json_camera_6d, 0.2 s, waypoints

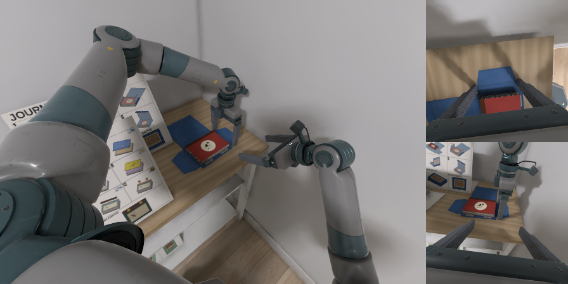R 153 18 667, -51 -6 86, 78 -45 43, 128. L 50 -30 828, 0 70 72, 66 54 -52, 115. Base. Head 32 46. Camera 586, 0 -70 -72
{"right": {"position": [0.153, 0.018, 0.667], "rotation": [-0.362, -0.890, -0.276, 0.780, -0.452, 0.432], "gripper": 0.128}, "left": {"position": [0.050, -0.030, 0.828], "rotation": [0.747, -0.478, 0.462, 0.665, 0.536, -0.520], "gripper": 0.115}, "base": [0.000, 0.000, 0.000], "head": [0.562, 0.798]}

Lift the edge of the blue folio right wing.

{"right": {"position": [0.153, 0.018, 0.667], "rotation": [-0.363, -0.890, -0.275, 0.780, -0.451, 0.432], "gripper": 0.128}, "left": {"position": [0.051, -0.028, 0.831], "rotation": [0.747, -0.503, 0.436, 0.665, 0.537, -0.520], "gripper": 0.103}, "base": [0.000, 0.000, 0.000], "head": [0.561, 0.798]}
